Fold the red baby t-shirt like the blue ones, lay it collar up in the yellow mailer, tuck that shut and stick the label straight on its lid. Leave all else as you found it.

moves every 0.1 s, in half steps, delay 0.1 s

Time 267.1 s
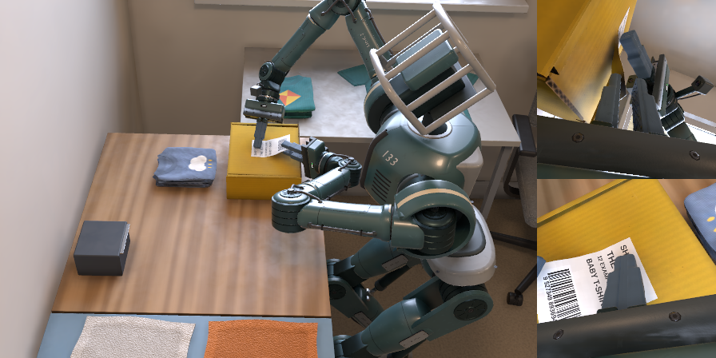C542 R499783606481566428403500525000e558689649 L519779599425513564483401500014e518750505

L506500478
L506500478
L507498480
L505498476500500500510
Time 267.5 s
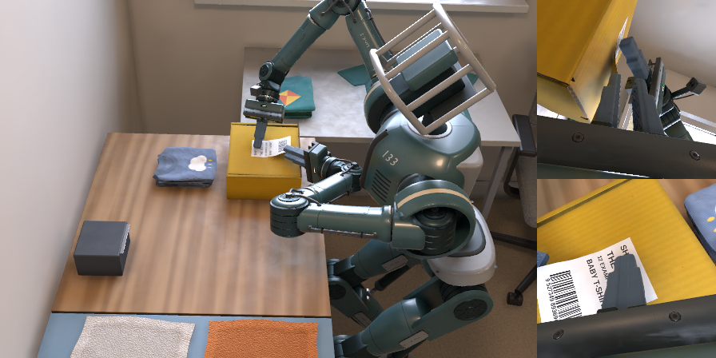C542 R499783606481566428403500525000e558689649 L520779594425513564483402500014e517750502

L502490466e492482476
L500480454
L498476448
L498476451
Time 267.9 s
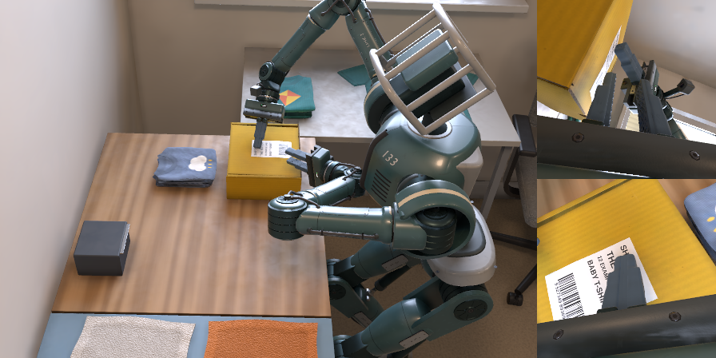C542 R499783606481566428403500525000e558689649 L521776586425513565483402500024e515746495

L498486471
L500494490
L500500500
hold
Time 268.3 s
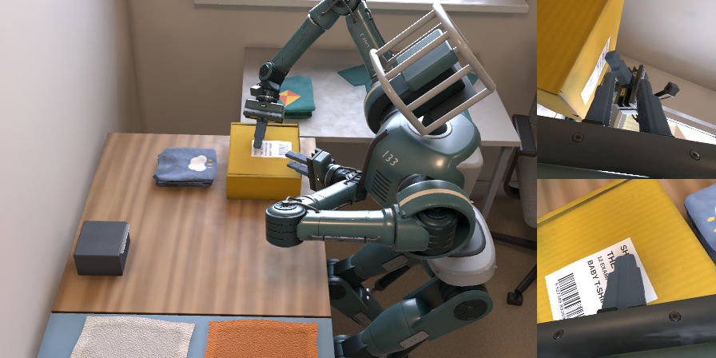C542 R499783606481566428403500525000e558689649 L521773580425513564483402500024e515745491

hold
hold
R503498500503502500500 L486494475500504497514
R508492501 L472486451501506494528e494464416
R524492499 L467480437502508493500e501458396
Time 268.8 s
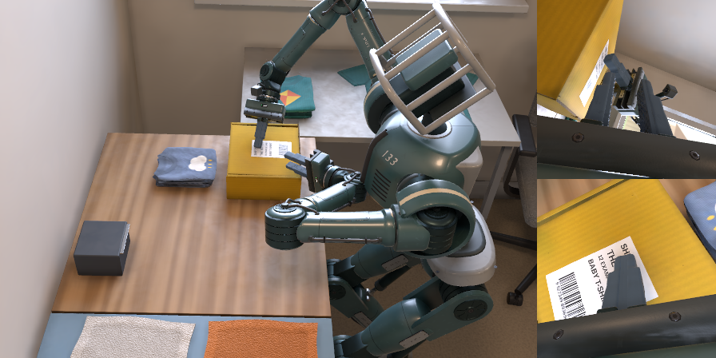C542 R500782606480567428403499526000e559688649 L518772575426515566481402500035e514741483

R539498498e517492502 L469480440501508492531e510460394
R532508499e518498507 L468482441501508492500e520462391
R516512501e506506508 L467482440502508493527e529462393
R506514501e499510506 L467484440502508493500e539466392
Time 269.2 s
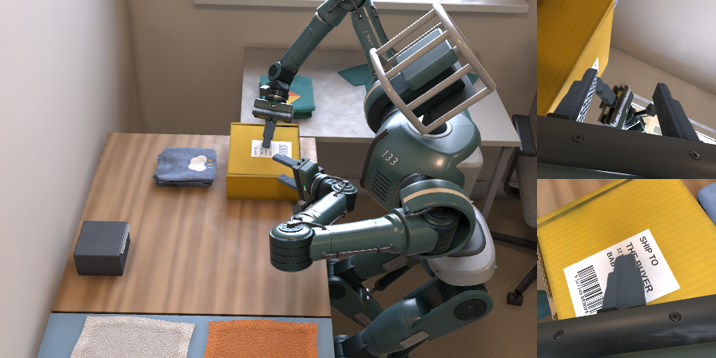C542 R506783606480567428403499526000e563687650 L511768563432518571475403500071e518733460

R501512502e495506504 L469480440501508492523e548468395
Re494506502 L467482440501508492500e556472399
L467482440501508492520e564476406
L467484440501508492500e568484415
